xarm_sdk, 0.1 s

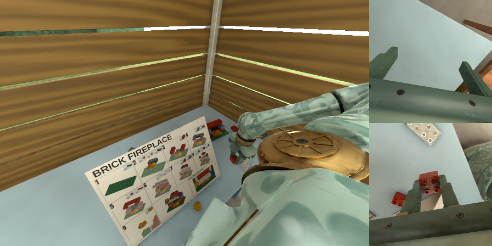R 199 -460 824, 1 0 -100, -86 50 0, 31. L 351 290 1009, 0 0 -100, 0 100 0, 110. Base. Head -48 40. Camera 154 -63 1309, 51 -57 -64, -74 -67 0
right.set_servo_cartesian([198.8, -460.2, 824.2, -179.8, 0.4, -120.2])
right.set_gripper_position(237)
left.set_servo_cartesian([350.6, 290.5, 1009.5, 179.8, 0.2, -179.7])
left.set_gripper_position(850)
base.move(0.0, 0.0, 0.0)
head.move(-48.1, 40.1)

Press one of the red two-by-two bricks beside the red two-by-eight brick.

right.set_servo_cartesian([229.2, -477.4, 846.2, -179.3, 0.1, -103.2])
right.set_gripper_position(1)
left.set_servo_cartesian([350.7, 290.2, 1009.6, 179.8, 0.2, -179.7])
base.move(0.0, -0.2, 0.0)
